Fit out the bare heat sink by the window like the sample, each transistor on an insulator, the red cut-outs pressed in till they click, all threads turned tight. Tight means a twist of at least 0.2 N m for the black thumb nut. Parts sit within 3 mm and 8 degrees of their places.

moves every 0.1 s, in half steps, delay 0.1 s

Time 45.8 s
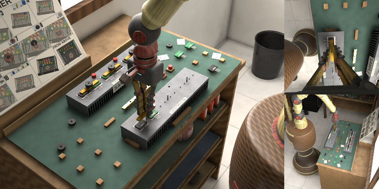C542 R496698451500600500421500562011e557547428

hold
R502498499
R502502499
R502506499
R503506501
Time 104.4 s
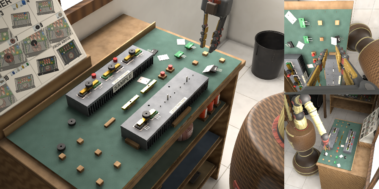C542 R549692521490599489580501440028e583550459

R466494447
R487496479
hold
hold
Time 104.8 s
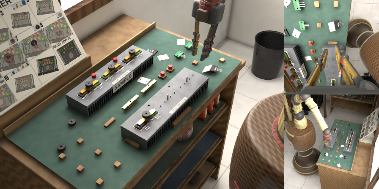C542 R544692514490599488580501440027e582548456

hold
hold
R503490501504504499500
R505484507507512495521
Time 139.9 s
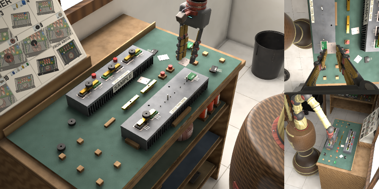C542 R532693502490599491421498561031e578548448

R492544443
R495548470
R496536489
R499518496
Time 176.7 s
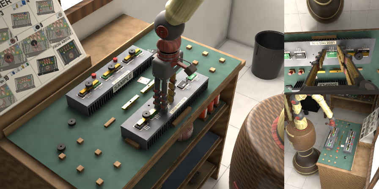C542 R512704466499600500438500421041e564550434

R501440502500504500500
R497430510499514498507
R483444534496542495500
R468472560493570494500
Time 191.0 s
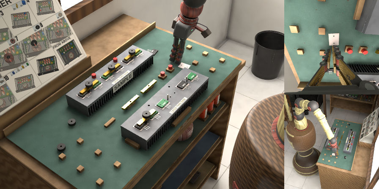C542 R527718541483598509448499415005e569569475

R501504497499500498500
R496502500
R496498501
R496494501
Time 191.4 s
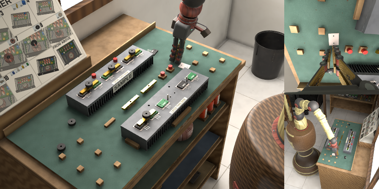C542 R527718541484598508447499415005e569569476

R498498501502500499500
R501502497
R509502494
R516504492500502500500
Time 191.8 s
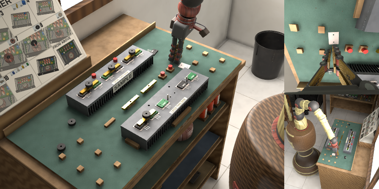C542 R526718542485598509448500415005e568569476

R526504494500508500500
R533504496500514500500
R535504495500518500500
R529504493499518498500
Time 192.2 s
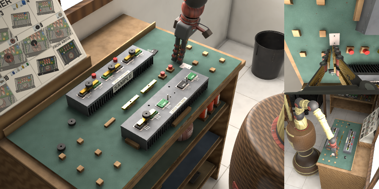C542 R531718541485598511439500421005e570568475

R521504483
R516504474
R513504473
R513504478500500500500
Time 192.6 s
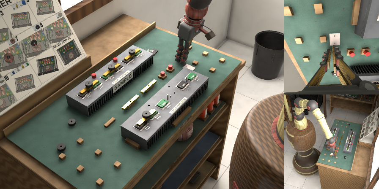C542 R533718539486598511437500423005e571567473

hold
hold
R506504493497500499500
hold
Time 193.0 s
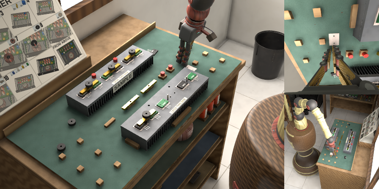C542 R534718538486598512436500423005e572566473

hold
R501504497
R497502499
R496498501
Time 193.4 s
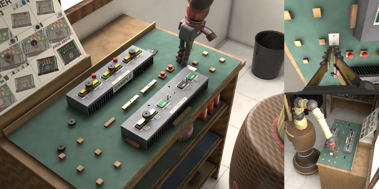C542 R533718538486598511436499423005e571567473

R497494503
R499498503
R503502497
R510504492
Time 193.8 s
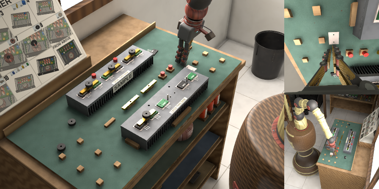C542 R533718539486598511437500423005e571567473

R516504485
R527504476
R537504468
R546504463
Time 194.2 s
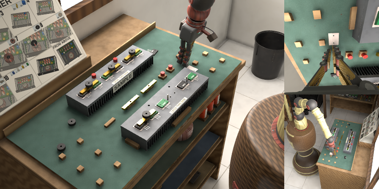C542 R536718536486598511436500423005e573565472

R546504458
R531504453499488498500
R516504453499478498500
R520504469499478498500
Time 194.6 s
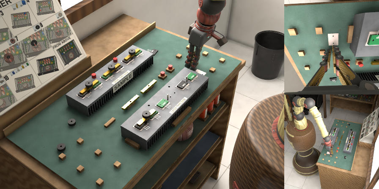C542 R541718528485598511444500417005e576563468

R533504487497486499500
R547504488
R553504481499502498500
R553504488499514498500
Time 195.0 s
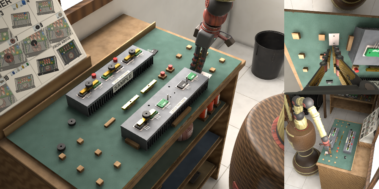C542 R548718526484598509446500416005e580562467

R548504496500524500500
R534504489499520498500
R522504468499510498500
R520504458
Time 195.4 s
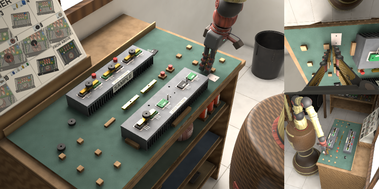C542 R554718525485598512436500423007e583561465

R529504454497500499497
R536504449
R538504449
R523504465497502497507
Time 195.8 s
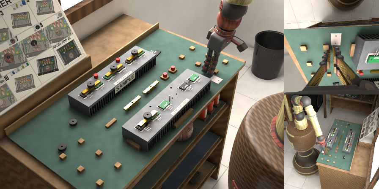C542 R557718521485598513437500423005e585559461

R513504484
hold
hold
R506504487496500500500
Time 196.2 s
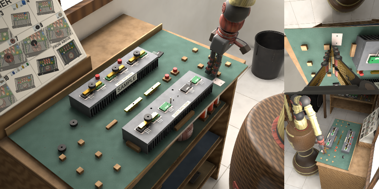C542 R558718520486598513436501423003e585559461

hold
hold
R506496493
R504488494
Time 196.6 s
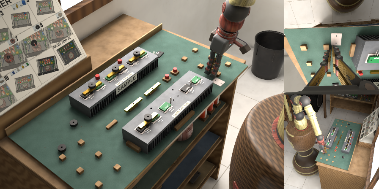C542 R558718519486598512436500423004e585559461

R504478494
R509470490499500498536
R522472479499500498500
R534478465
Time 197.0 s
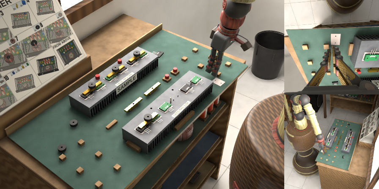C542 R560714517486598511436500423004e586556458

R541492456497500499500
R541504456497500497500
R530514467
R518516480
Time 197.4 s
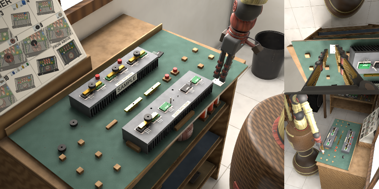C542 R567714509487599510436499423034e590554454

hold
R503502497
hold
hold
R501482497500504500500
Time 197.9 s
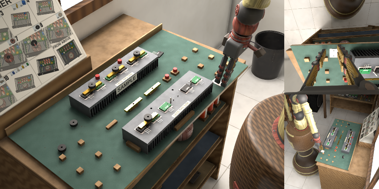C542 R568716509488599509436499423040e590555455

R501468497500510500508
R498458501497532499500
R494460502494556496500
R488466507493572494500
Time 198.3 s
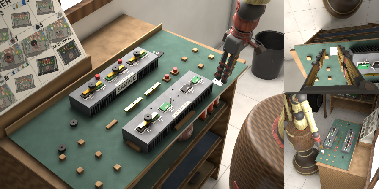C542 R568710508490599510426499433043e589550452

R486474508494578496500e484488498
R485480506492584497500e487496499
R487480505491588499500e488500503
R486482508491588499500e489502511
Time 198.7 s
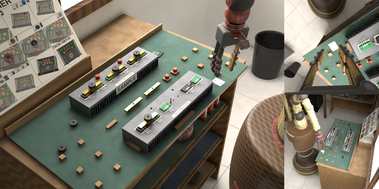C542 R564705510499600508400500490048e586548452

R484486508492588501500e490504513
R483488507491590504500
R483490507491590506500
R485490506491590506500
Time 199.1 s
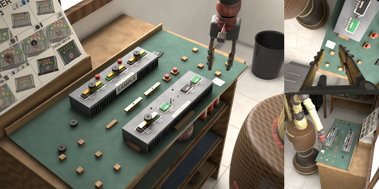C542 R561703512501600502410500543048e584549454

R484490508493588505500
R483492507494588507500
R483494507497588508500
R484494508497588510500
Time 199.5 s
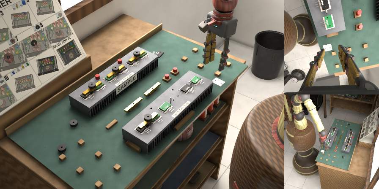C542 R557702513497600498452500588048e584549456

R484494508499588509500
R484496508499588509500
R481496507502588510500
R482498509504588509500
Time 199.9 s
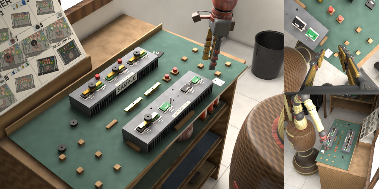C542 R554701515490600501512500599048e584549456

R484500508504588509500
R486514508503572507500
R488530509504550505500
R491540506501526504500
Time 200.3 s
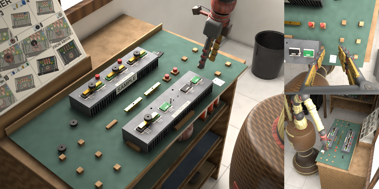C542 R550703517488599510562500578048e582550457

R495534504
R499518503
hold
hold
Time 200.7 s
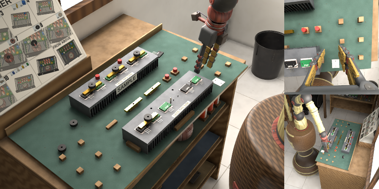C542 R549710519487599511568501573048e580553460

hold
hold
R504486499
R507472495500496500500
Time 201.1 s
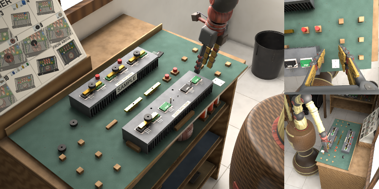C542 R549710518487599511568501573048e580552460

R510460487502480499500
R515458479502460499500
R518468474500442500500
R519480471498428501500
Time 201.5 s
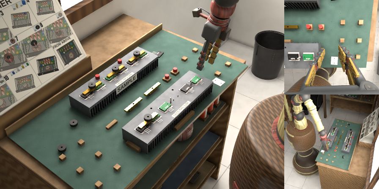C542 R551702515485598509548500588048e585548453

R520490469498422501500
R520492469500420500500
R519496467500420500500
R520498469500420500500
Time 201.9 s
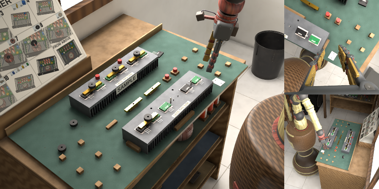C542 R554701510483599501502500600048e588548451

R520502469500420500500
R518504469500422500500
R517508472500428500500
R516512474500438500500
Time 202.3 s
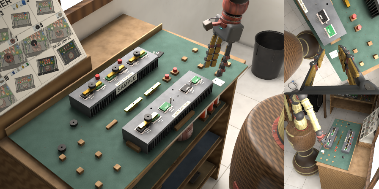C542 R558702503485599492449500586048e588549451

R512514480500456500500
R507514486500472500500
R503510492
hold
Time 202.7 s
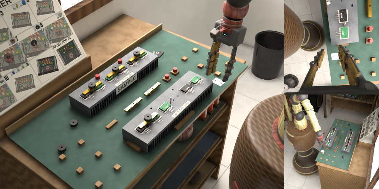C542 R560705500488599488427499568048e587551453

R501498497500500500500
hold
R502496499
R502496499500500500460
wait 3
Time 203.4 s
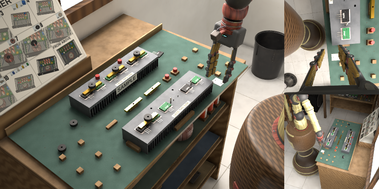C542 R560705500488599488426500568044e587551453

hold
hold
hold
hold
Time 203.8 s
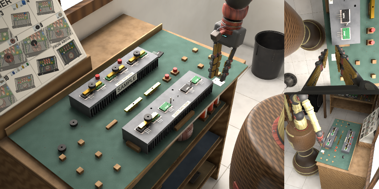C542 R560705500488599488426500568016e587551453

hold
hold
R502500499
R504504499
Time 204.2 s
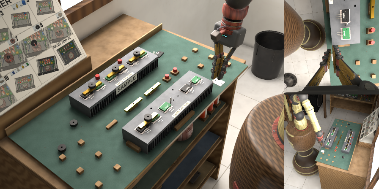C542 R560705500488599488426500568005e587551453

R504518499
R502534499
R502546499
R505562496499500498500
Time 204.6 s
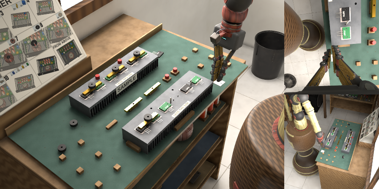C542 R559709501487598488427498568005e587553456

R509568490
R503538497
R502510499
R508500499502496499500
